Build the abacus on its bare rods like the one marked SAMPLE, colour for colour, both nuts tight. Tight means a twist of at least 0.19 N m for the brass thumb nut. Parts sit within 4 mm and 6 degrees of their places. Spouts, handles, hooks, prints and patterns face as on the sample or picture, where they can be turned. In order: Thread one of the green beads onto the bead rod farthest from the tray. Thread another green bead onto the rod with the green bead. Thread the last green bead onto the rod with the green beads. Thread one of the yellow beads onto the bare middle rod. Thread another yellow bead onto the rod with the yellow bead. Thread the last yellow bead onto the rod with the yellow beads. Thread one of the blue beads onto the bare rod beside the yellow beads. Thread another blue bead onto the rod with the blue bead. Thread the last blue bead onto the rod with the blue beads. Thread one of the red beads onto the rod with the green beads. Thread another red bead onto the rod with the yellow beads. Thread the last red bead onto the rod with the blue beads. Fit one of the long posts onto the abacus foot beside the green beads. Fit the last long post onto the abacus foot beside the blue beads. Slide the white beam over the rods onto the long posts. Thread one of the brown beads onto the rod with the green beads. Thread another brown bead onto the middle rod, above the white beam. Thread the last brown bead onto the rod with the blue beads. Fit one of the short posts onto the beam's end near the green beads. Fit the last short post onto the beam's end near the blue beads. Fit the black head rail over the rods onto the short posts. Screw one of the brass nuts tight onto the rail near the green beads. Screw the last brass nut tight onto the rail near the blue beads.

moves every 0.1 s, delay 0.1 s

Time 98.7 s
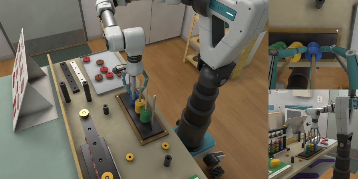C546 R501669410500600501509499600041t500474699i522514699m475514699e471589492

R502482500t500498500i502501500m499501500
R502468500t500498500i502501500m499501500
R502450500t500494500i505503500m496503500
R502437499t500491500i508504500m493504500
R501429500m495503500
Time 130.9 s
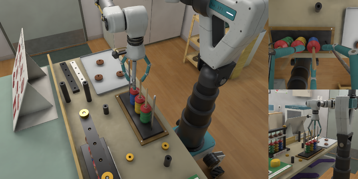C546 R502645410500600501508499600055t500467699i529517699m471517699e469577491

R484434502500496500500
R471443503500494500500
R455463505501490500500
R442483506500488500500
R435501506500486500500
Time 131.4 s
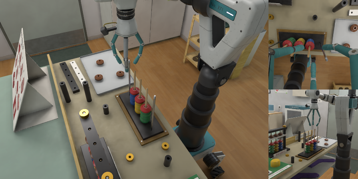C546 R489625411500600501499499600056t500466699i529517699m470517699e470568495

R432510507500486500500e508505521
R432516507500485501500
R432518507500485501500
R433519507500485501500
R433520507500485501500
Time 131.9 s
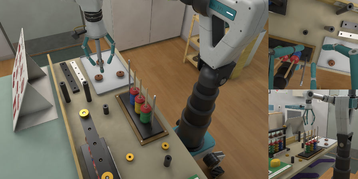C546 R462631414501600501479499598056t500466699i529517699m470517699e472571500

R433520507500485501500
R433520507500485501500
R434520507499486501500
R435522507499486501500
R439526507499487501500
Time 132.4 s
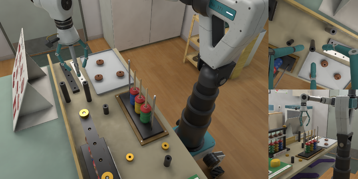C546 R435639416501600500460500592056t500466699i529517699m470517699e471574497

R444529506500487502500
R458531504500490502500
R473529503
R487520502500497501500
hold
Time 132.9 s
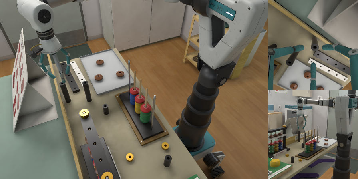C546 R418651418501600500449500586056t500466699i529517699m470517699e469578491

hold
hold
R501499499
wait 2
R501511498t500504500i496498500m504497500
R501523497
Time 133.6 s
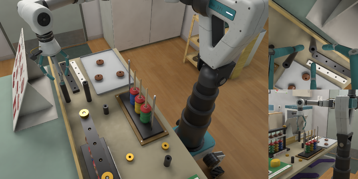C546 R417653418500600500449500586054t500467699i529516699m471517699e469579491

R502533497t500504500i496498500m504498500
R501535498500500501500t500504500i496498500m504498500
R502531499i496498500m504498500
R502525500t500504500i496498500m504498500
R502516500t500504500i496498500m504498500
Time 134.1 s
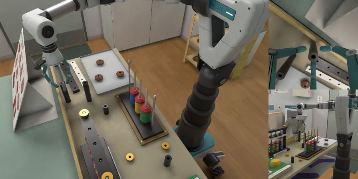C546 R417666418500600500449500586039t500474699i522513699m478513699e469584490

R501508500i496498500m504498500
Rt500503500i496497500m504498500
Rt500503500i496497500m504498500
Rt500503500i496498500m503498500
Rt500503500i496498500m503497500
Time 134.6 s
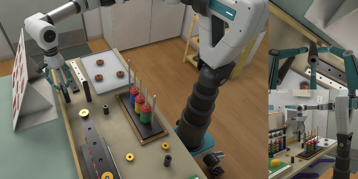C546 R417668418500600500449500586026t500479699i516509699m484510699e469585490

Rt500503500i496498500m504497500
Rt500503501i500501500m500501500
Rt500499500i498499499m502499499
R502498500t500504498i491495497m509495497
R502498500500500499500t500510496i484491494m516491494
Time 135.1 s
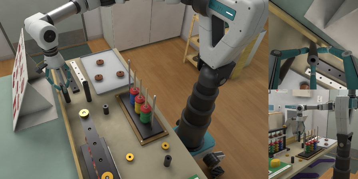C546 R417668418500600500449500586022t500481699i514508699m485508699e469585490

Rt500513496i482490493m518490493
Rt500510497i486492495m515492495
Rt500508498i489494496m512494496
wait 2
R505486498m512493496
R511472495500501501500e500487506
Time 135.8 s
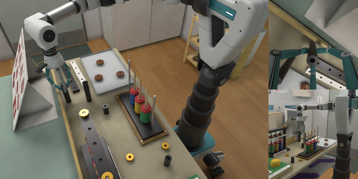C546 R417668418501600500449500586021t500482698i513507699m485508699e469585490

R524458489500504501500
R538452484500507501500
R550453478500509500500
R556456475500510500500
R560461473500510500500
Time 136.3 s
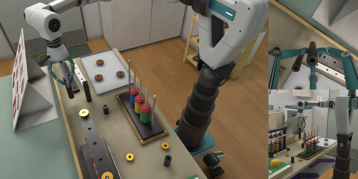C546 R429652412499600500455500589021t500482698i513507699m485508699e469578492

R562463472500510499500
R563465472500510499500
R563465472500511499500
R563465471500511499500
R563465472500511499500
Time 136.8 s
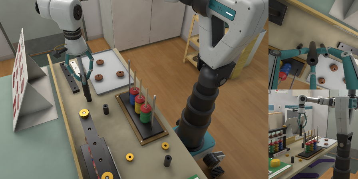C546 R453638402499600499468500595021t500482698i513507699m485508699e468574488

R563465472500511500500e494483474
R563465472500511500500
R563465472500511500500
R563465472500511499500
R563465471500511499500t500507498i490493496e497473459
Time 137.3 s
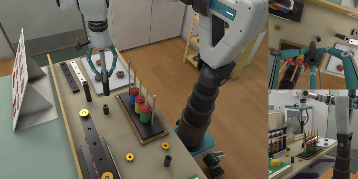C546 R477625391499600499483501599021t500482698i513507699m485508699e465567475

R563465472501511499500e499465459
R563466472501511499500e502462457
R563466472500511499500e505467454
R562467472500510500500
R560470473500510500500
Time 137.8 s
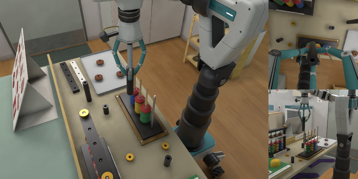C546 R502611379499600500498500600021t500482699i513507699m485508699e466554456

R552478477500509500500
R542486481500507499500
R527494488
hold
hold
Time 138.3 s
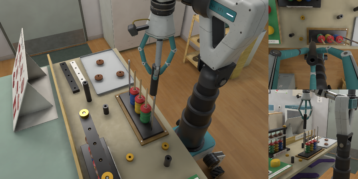C546 R519605372500600500508500600021t500482699i513507699m485508699e470547442

R502499500
hold
hold
hold
Ri489494496m512492495
R502500500
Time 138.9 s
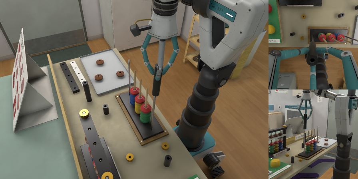C546 R520605372500600500508500600021t500482699i513507699m485508699e470548443

hold
hold
hold
R500505499500501501500
R500510498
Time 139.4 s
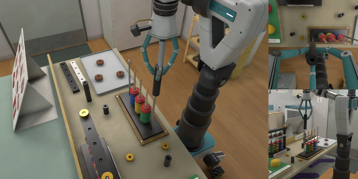C546 R520605372500600500508500600021t500481699i513507699m485507699e469548443

R500515498
R501517499
R501526499
R501537500
R501550499
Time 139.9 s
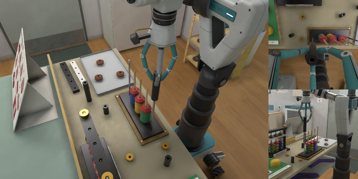C546 R519614371499600500509500600021t500481699i513507699m485507699e468552442

R501559499
R501564499
R501566499
R501567499
R502567499
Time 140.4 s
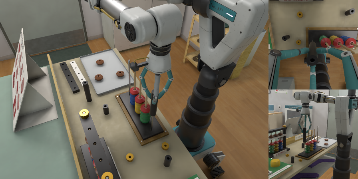C546 R519639371499600500509500600021t500482698i513507699m485507699e467566442

R502563499t500508498i489491495m514492494
R501557499t500509498i488491495m515491494e501529501
R501545499i487491495
R501533499
R501519499t500511497i485490494m516489494
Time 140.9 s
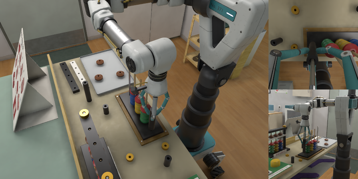C546 R519660371499600500509500600020t500482699i513507699m485508699e467578441

Ri484490493m517489493
hold
hold
R501498499t500508497i488492495m513491495
R501497499t500503500i496497499m504497499
R501496499t500499500i501500500m499500500
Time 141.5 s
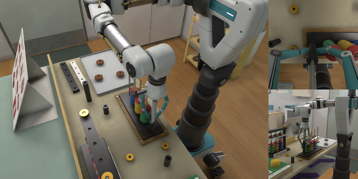C546 R519663371499600500509500600021t500482699i513507699m485508699e467579441

R501493499t500499500i501501500m499501500
R501482500t500498500i501501500m499501500
R502468500t500498500i502501500m499501500
R502451500t500494500i506503500m495502500
R502439500t500489500i512506500m490506500
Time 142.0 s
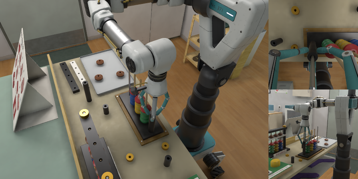C546 R519654371499600500509500600029t500477699i517510699m481510699e467575442

R500431501t500490500i511506500m491506500
R496430504m494504500
R485438511i503502500
R472452519i501501500
R458474528
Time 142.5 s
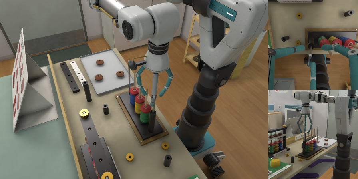C546 R515629374499600500509500600052t500468699i528516699m472516700e466561447

R448493534
R443507538
R441513538e501510565
R442516538
R442516538
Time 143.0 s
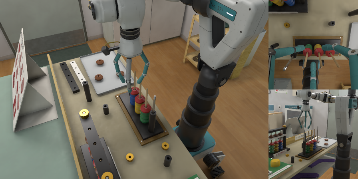C546 R493630388500600500509500600052t500468699i528516699m472516700e465564472

R442517538
R441516538
R441516538
R441516538
R442517538
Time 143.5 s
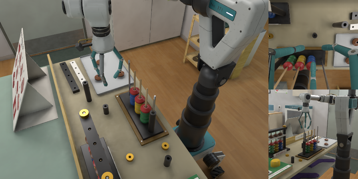C546 R469637403500600500509500600052t500468699i528516699m472516700e469569492

R443519538
R446522536
R450526533500501500500e510508524
R462529525
R474528517
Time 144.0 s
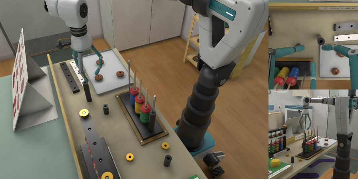C546 R447647417501600500510500600052t500468699i528516699m472516700e473572502

R487520508500500501500
hold
hold
hold
hold
R502512499t500504501i496498500m504498500
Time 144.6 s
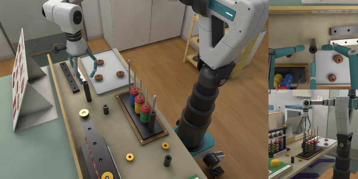C546 R444652419500600500509500600052t500468699i528516699m472516700e473574503

R502524499
R502534499t500504500i496498500m504498500
R501535499t500506500i496498500m504497500
R501531499i496498500m504497500
R502525499t500505500i496498500m504498500
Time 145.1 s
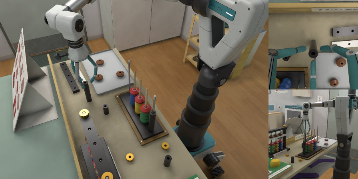C546 R444662419500600500510500600038t500475700i522513699m478512699e473579502

R501516499t500506500i496498500m504498500
Rt500506500i496498500m504498500
Rt500505500i496498500m504498500
Rt500506500i496497500m504498500
Rt500501500i496497500m504498500
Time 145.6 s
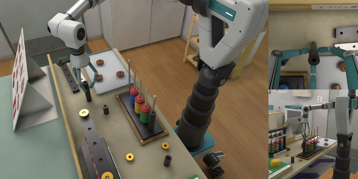C546 R444668419500600500510500600024t500483700i517510700m484509700e473580502

Rt500503499i497498499m503498499
Rt500508497i490494496m510494496
Rt500514495i484491494m516491494
R503492500t500515495i483490493m517490493
R505481500501500500500t500514495i483489493
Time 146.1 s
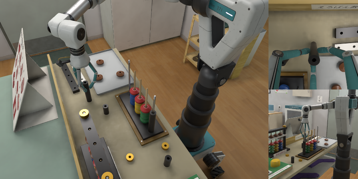C546 R444668419500600500509500600020t500485699i515510699m486508699e473580502

R511465500
R519452501
R528444502t500513496
R535441503e506477514
R541443503
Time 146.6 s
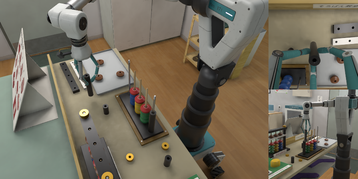C546 R449653419500600500510500600020t500486699i515510699m486508699e474574505

R544444502
R546446503
R546446503
R547446503
R547446503
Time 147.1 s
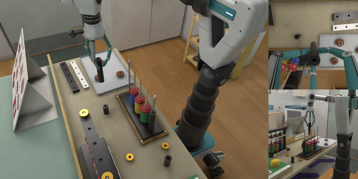C546 R466631421499600500510500600020t500486699i515510699m486508699e476566508

R547447503501499499500e503478503
R547447503i484487493m517491494
R547447503
R548449503
R543461502
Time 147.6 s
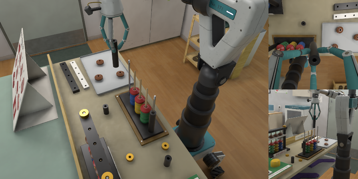C546 R485610422500600500509500600020t500485699i516509699m486509699e476557507

R535481502
R523496501i483489493m515491494
R513502501
hold
hold
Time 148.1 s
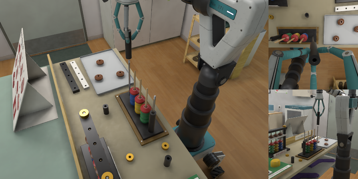C546 R495604423500600501509499600020t500485699i516509699m486509699e476554505

hold
hold
R501505498500500501500
R502511497
R502515497501500502500
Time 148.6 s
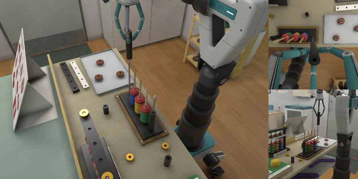C546 R496606423500600501509499600020t500485699i516509699m486509699e476555505

R502517497
R502525498e501510507
R501535499e502515510
R501548500
R501558500
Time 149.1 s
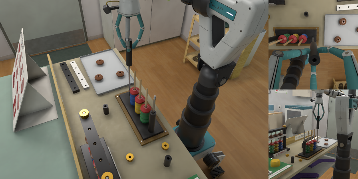C546 R495617423498600502509498600020t500485699i516509699m486509699e475559505

R502565499
R502567499e502529509
R502568499e502528508
R502567499499500500500
R502563499
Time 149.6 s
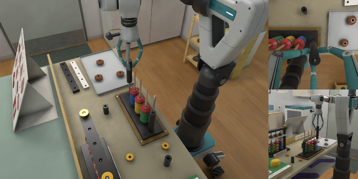C546 R495644423499600502509498600020t500486699i516509699m486509699e475570506

R502557499t500512496i482489493m515489494
R501545499
R502533499
R502519499
hold
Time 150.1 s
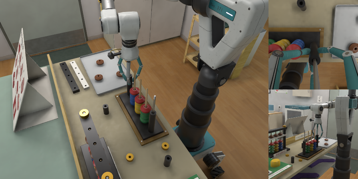C546 R495662423499600501509499600020t500486699i516510699m486508699e475579506

hold
hold
R502498499t500509498i487491495m512493496
R502497499t500503499i495497499m504497499
R501495499t500499500i501500500m499500500
R501493499t500499500i501501500m499500500
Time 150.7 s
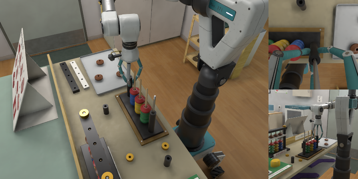C546 R496662423499600501509499600022t500485699i517510700m486509699e475579506

R501482499t500498500i501501500m498501500
R501470499t500498500i501501500
R501453500t500494500i504502500m495502500e503478506
R500441501t500488500i509504500m491505500e503472507
R495434504t500484500i513506500m487507500
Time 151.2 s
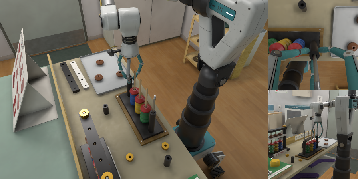C546 R495652422499600501509499600032t500479699i521513700m481511700e475573507

R487436509t500483500i514508500m485508500
R472452518500499500500t500488500i510506500m489506500
R458474526
R449498532500498500500
R445514533500498500500t500499500e526508536
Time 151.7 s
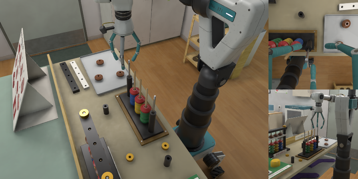C546 R486633428499600501508500600071t500458699i537521700m464521700e481567517

R444524533e524509532
R445528533500498500500e521508525
R445530533
R445530533
R445530534500498501500
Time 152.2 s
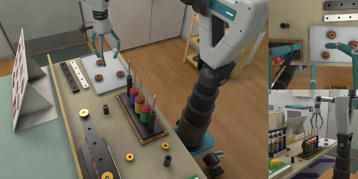C546 R463643441500600500505500600072t500458699i537522700m464521700e488571526

R445529533
R446529533500498501500
R446529533
R446530533500498501500
R447531532
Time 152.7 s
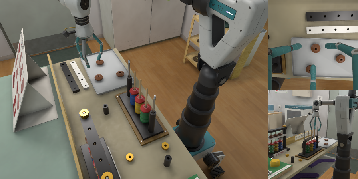C546 R441655454500600500503500600072t500458699i537522700m464521700e490574528

R451534530
R456536526500499501500e491510489
R467536520e491509489
R478532514
R489521507
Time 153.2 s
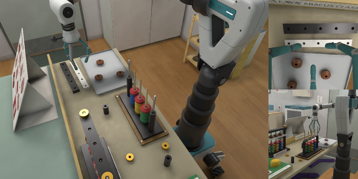C546 R423669465500600500502500600072t500458699i537522700m464521700e487578524

R496510503
hold
hold
R502499499500500500500
hold
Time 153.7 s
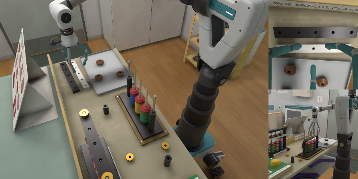C546 R421674467500600500501500600072t500458699i537522700m464521700e486579523

Rm507496500
hold
Rm507496500
Rm506497500
hold
hold
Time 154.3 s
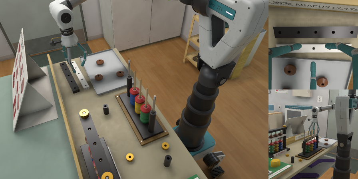C546 R421674466500600500501500600064t500458699i537522700m474515700e486579523

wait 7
R501498499
hold
hold
R502507500
R502518500
R502528501
R502532501500499500500
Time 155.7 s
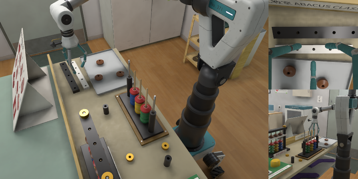C546 R421678467500600500501500600063t500458699i537522700m475515700e486580523

R501530500
R502526500
R501516500
R501508500
hold
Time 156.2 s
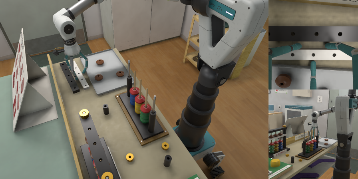C546 R421688467500600500501500600063t500458699i537522700m475515700e485584521

hold
hold
Rt500512500i490494500m508495500
Ri487492499
Rt500510500i486491498
Rt500508500i486492498m505497499
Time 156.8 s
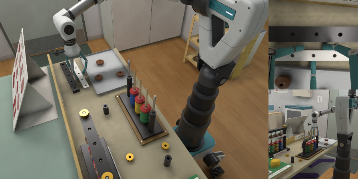C546 R421688467500600500501500600045t500468700i527514699m479512700e485584521

Rt500510499i486493497m508495498
Rt500511499i488496498m511493497
Rt500509498i491500498m515492496
Rt500506498i494504499m515492495
Rt500504497i496507499
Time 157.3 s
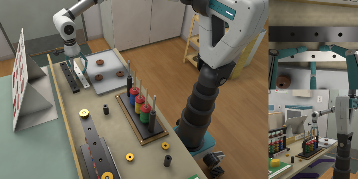C546 R421688467500600500501500600039t500474700i523512699m479513700e485584521

hold
hold
hold
R504486497
R508473494
